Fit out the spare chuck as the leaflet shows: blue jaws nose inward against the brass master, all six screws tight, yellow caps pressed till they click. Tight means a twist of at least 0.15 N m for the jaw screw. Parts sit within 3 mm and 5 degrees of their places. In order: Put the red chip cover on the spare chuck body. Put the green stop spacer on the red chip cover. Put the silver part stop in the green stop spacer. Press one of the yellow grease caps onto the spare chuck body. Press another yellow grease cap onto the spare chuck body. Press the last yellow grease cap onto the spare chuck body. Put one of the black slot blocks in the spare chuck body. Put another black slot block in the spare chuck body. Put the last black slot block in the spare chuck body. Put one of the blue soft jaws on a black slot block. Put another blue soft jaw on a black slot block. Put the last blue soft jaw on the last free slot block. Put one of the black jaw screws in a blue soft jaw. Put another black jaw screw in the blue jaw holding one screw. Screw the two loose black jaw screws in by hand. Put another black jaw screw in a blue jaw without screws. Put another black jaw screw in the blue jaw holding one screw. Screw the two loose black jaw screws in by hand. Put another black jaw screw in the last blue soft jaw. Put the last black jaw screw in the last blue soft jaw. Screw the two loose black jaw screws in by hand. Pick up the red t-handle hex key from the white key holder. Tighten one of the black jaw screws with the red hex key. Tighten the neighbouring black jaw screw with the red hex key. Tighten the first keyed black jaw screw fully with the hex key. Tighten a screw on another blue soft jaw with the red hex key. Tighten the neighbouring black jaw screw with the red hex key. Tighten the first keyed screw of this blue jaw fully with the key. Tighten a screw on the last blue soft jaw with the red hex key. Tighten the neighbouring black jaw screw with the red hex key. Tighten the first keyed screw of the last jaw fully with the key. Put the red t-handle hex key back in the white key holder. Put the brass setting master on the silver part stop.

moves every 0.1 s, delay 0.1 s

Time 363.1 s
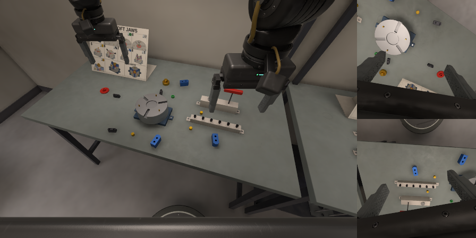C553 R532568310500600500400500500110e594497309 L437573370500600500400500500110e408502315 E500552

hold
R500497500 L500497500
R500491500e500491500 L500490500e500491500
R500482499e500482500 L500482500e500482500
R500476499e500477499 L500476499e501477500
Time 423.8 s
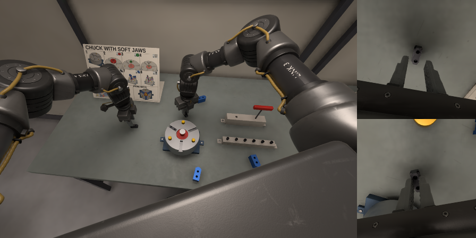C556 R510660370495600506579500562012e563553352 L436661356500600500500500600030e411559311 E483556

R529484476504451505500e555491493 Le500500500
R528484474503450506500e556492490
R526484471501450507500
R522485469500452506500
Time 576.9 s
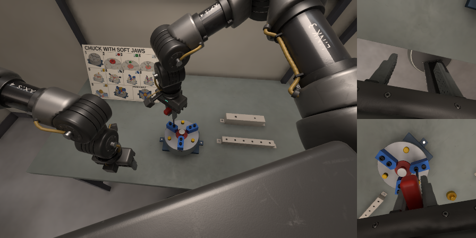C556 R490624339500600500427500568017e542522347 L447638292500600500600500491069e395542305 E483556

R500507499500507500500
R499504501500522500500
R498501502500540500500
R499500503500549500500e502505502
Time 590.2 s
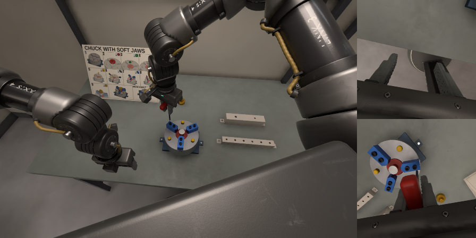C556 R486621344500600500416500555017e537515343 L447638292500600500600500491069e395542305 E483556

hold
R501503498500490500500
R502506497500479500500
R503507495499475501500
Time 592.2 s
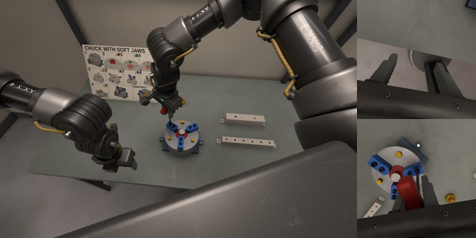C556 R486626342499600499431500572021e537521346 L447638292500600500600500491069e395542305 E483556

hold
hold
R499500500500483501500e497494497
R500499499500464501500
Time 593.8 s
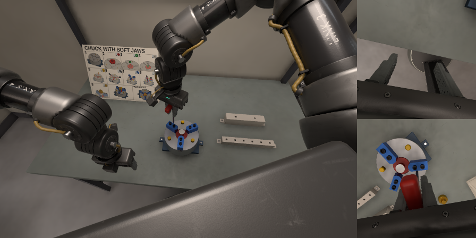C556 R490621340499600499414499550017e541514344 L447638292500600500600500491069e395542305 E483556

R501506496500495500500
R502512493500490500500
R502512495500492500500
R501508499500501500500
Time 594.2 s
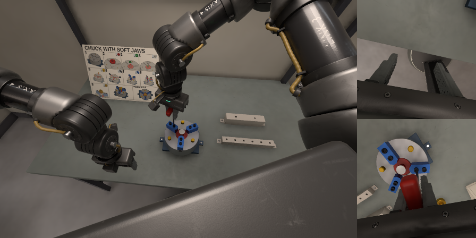C556 R491625339499600499409499542017e540517345 L447638292500600500600500491069e395542305 E483556

R499505501500524500500
R497501502500545500500
R497500503500556500500e503507503
R498500503501553501500
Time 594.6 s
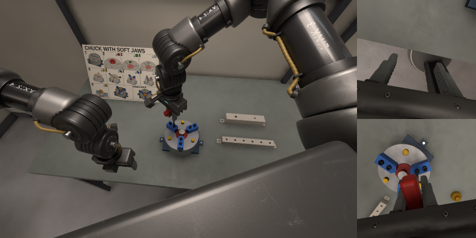C556 R490626339499600499444500583017e541520346 L447638292500600500600500491069e395541305 E483556

R499500502501533501500
R499500501501512501500
hold
hold
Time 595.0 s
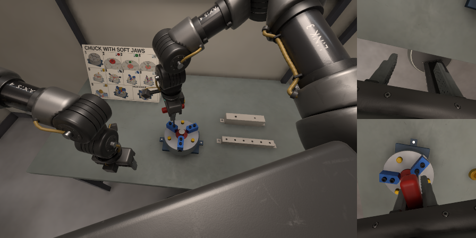C556 R490626340498600500472499596017e542521347 L447637292500600500600500491069e395541305 E483556

R499500502501523500500
R499499503501543501500
R500499503500533501500
R500499501500512501500
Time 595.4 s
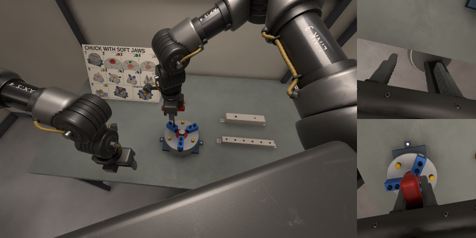C556 R490626341498600501511499599017e543523347 L447638292500600500600500491069e395541305 E483556

hold
hold
R500500502501523500500e498500500
R500499503501543500500
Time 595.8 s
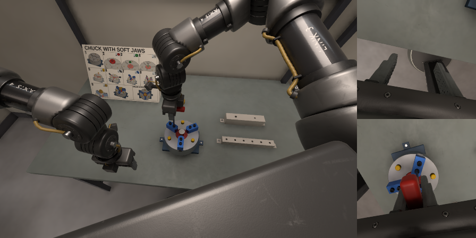C556 R490626341498600502526499597017e542524347 L447638292500600500600500491069e395542305 E483556

R500499502501533500500
R500499501
hold
R500499501500500501500
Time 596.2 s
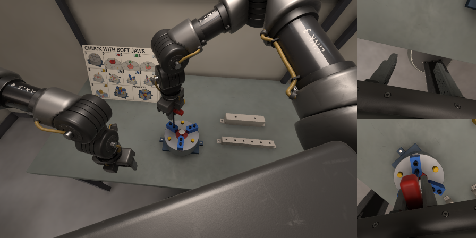C556 R490626341499600502552499585017e542525348 L447638292500600500600500491069e395542305 E483556

hold
hold
R501500501501523500500
R502500502501543500500
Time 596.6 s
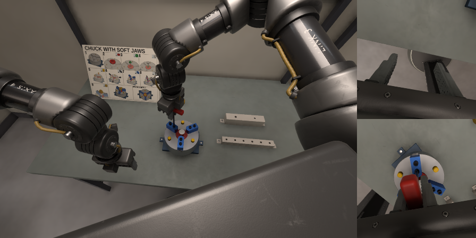C556 R490626342499600502562499578017e543526348 L447638292500600500600500491069e395542305 E483556

R501500502501533500500
hold
R500499500501502500500
hold
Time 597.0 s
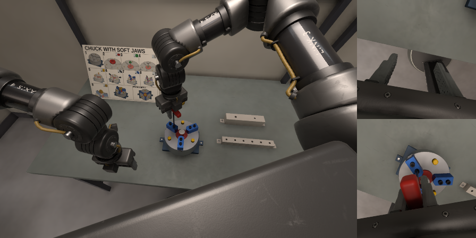C556 R491626342500600502583499556017e544527349 L447638292500600500600500491069e395542306 E483556

hold
R501500501501523500500e500500500
R502500501501543501500
R502500501501533501500
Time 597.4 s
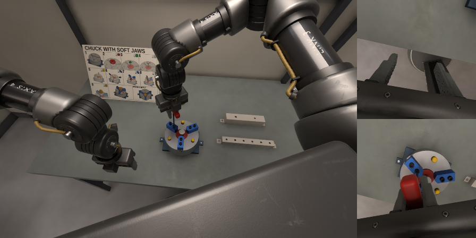C556 R491626342500600503596499529017e544528349 L447638292500600500600500491069e395542306 E483556

hold
R500500501500502500500
hold
hold
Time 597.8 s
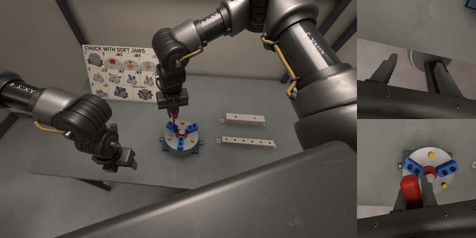C556 R492626342501600502598499518017e544528349 L447638292500600500600500491069e395542305 E483556

R502499500501524500500
R503499500501543500500e501503501
R502499500501533500500
hold
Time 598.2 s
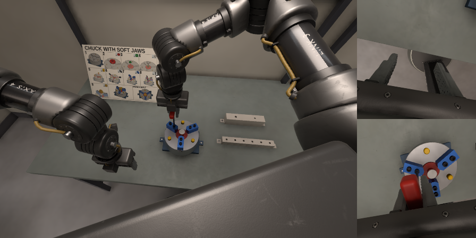C556 R492626342501600502598499479017e545529349 L447638292500600500600500491069e395542305 E483556

R500500500501503500500
hold
hold
R501500500500524500500
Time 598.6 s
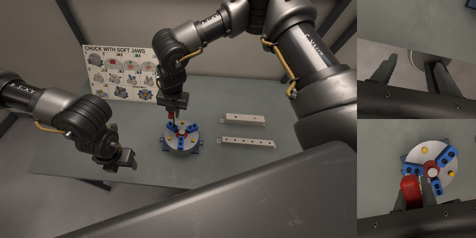C556 R492626342501600503597499477017e545530349 L447638292500600500600500491069e395542306 E483556

R503500499500544500500
R502500499501534500500
hold
R500500500500503500500
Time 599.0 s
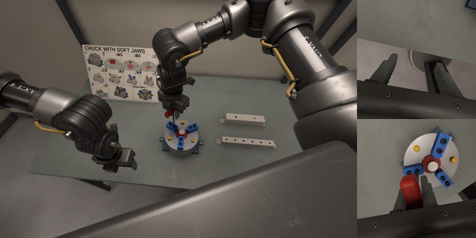C556 R493626342502600502580499440017e546532350 L447638292500600500600500491069e395542305 E483556

hold
R500500500500506500500
R501500499501525500500e498498499
R502500498501542500500e498492498
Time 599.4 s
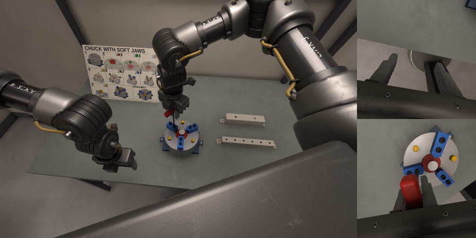C556 R493626342502600502570500429017e546532350 L447638292500600500600500491069e395542305 E483556

R501500498500533500500
hold
R500499500500504499500
hold
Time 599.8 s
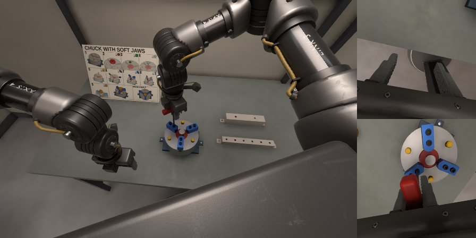C556 R493626341502600501548500412017e546530349 L447638292500600500600500491069e395542305 E483556

hold
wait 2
R500499498500526499500e498501500
R501499497500545500500
R500500497500535500500
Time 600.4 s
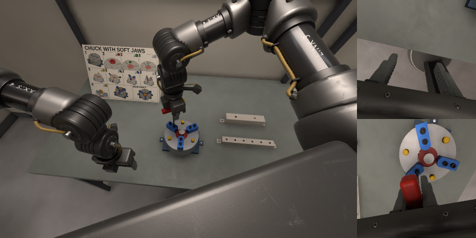C556 R494626341503600500519500402017e546531350 L447638292500600500600500491069e395542305 E483556

R500500499500515500500
R500500499500505499500
hold
hold
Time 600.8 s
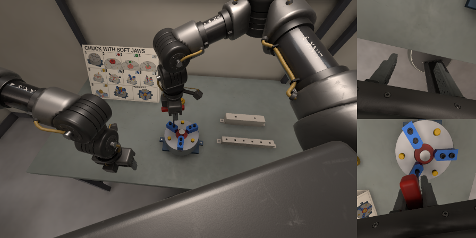C556 R494626340503600500508500400017e546532350 L447638292500600500600500491069e395542305 E483556

R500500499500510500500
R500500499500517500500
R500500499500514500500
hold
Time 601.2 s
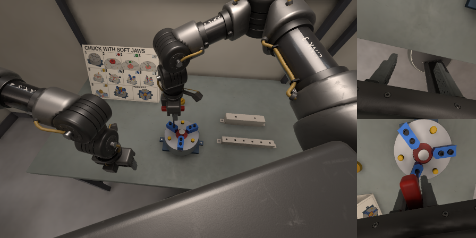C556 R494626340503600500495500400017e546532350 L447638292500600500600500491069e395542305 E483556

hold
R499500499500511500500
R499500499500517500500
R499500499500514500500e500499500
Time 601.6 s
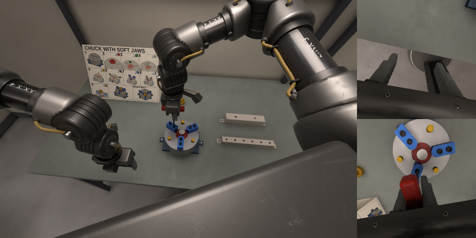C556 R494626340503600500485500401017e546533350 L447638292500600500600500491069e395542305 E483556

hold
hold
R499500499500511500500e497492498
R499500499500517500500
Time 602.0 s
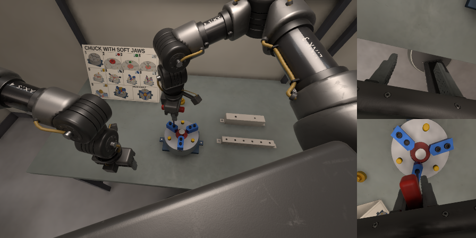C556 R494626340502600500477500403017e546531350 L447638292500600500600500491069e395542305 E483556

R499500499500514500500
Re498498499
hold
hold
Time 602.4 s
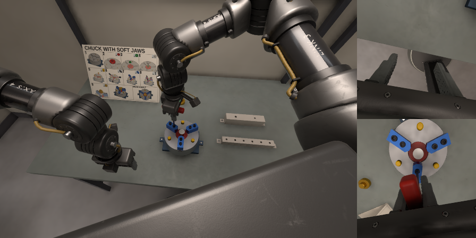C556 R493626340502600499468500405017e545529349 L447638292500600500600500491069e395542305 E483556

R499500499500511500500
R499500499500517500500
R499500499500514500500
hold
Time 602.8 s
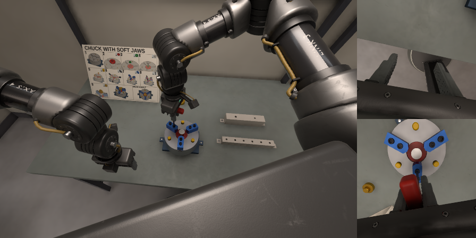C556 R493626339502600499456500410017e546530349 L447638292500600500600500491069e395542305 E483556

hold
R499499499500512500500
R499499499500518500500
R499500499500515500500
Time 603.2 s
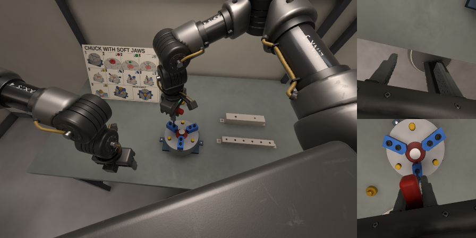C556 R493626339502600499446500416017e546531349 L447638292500600500600500491069e395542305 E483556

hold
hold
R499499499500511500500
R499499499500517500500
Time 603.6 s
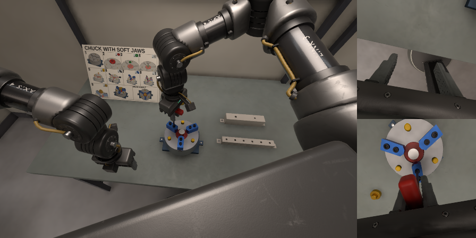C556 R493626339502600499439500420018e546531350 L447638292500600500600500491069e395542305 E483556

R499500499500514500500
R499500499500508500500
hold
hold
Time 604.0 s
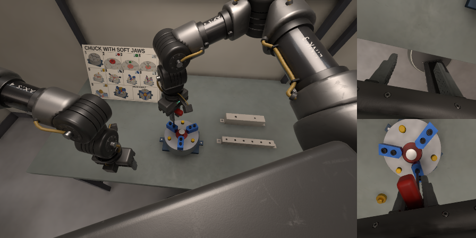C556 R493626339502600499432500426019e546532350 L447638292500600500600500491069e395542305 E483556

R500499500499490500500
R501499500499477500500e500495499
R501499500500482500500
hold
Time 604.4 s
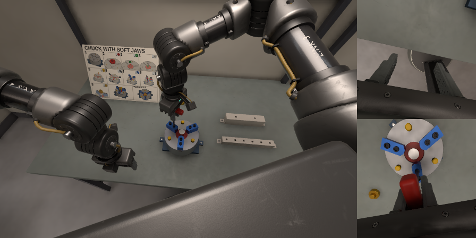C556 R493626339502600499449500414017e546531350 L447638292500600500600500491069e395542305 E483556

R500496500500498500500
R500493500500497500500
R500491500500488500500
R500492500500476500500
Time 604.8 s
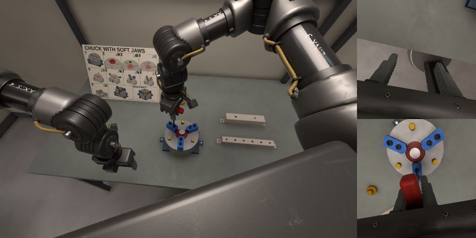C556 R493624339502600499457500410017e546529349 L447638292500600500600500491069e395542305 E483556

R499494500500460499500e496489497
R499497500500448499500e493488496
R498498501499443499500
R499498501499442500500
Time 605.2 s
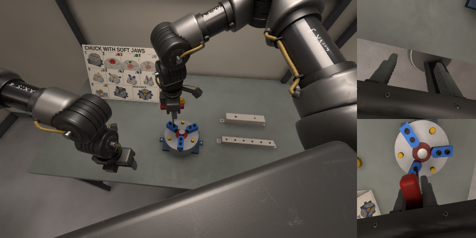C556 R493622340503600500524499403017e544525348 L447638292500600500600500491069e395542305 E483556

R499498501500440500500e496489496
R500499501500441500500
R498499501500441500500
R498499501500440500500e498491497
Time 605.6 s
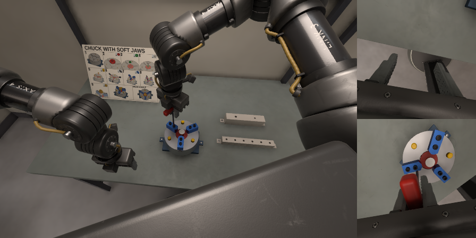C556 R492622340502600502590499457017e543521347 L447638292500600500600500491069e395542305 E483556

R498500500500440500500
R499499500500441500500
R499499500500440500500e499491496
R499499501500441500500
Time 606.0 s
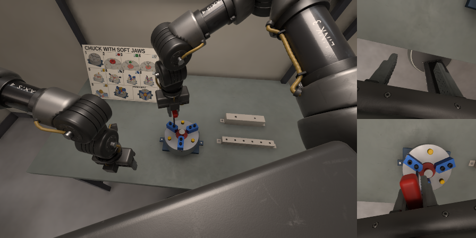C556 R492622340500600503591499541017e542517345 L447638292500600500600500491069e395542305 E483556

R498499500499441500500
R498499500499440500500e499492497
R499499500500440500500
R499499500500440500500
